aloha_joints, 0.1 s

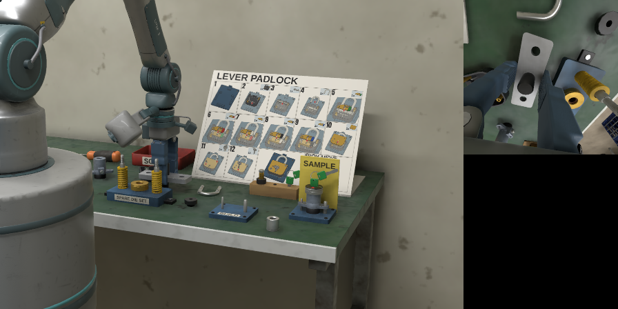R joints -8 51 102 0 27 -93, 573 79 33, 0 0 -100, -98 -20 0, 41. Torso joints 248. Base. Camera -743 -943 518, 82 51 -25, 53 -85 1
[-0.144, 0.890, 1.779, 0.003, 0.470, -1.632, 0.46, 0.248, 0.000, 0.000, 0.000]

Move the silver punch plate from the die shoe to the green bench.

[-0.143, 0.894, 1.776, 0.002, 0.471, -1.632, 0.57, 0.248, 0.000, 0.000, 0.000]
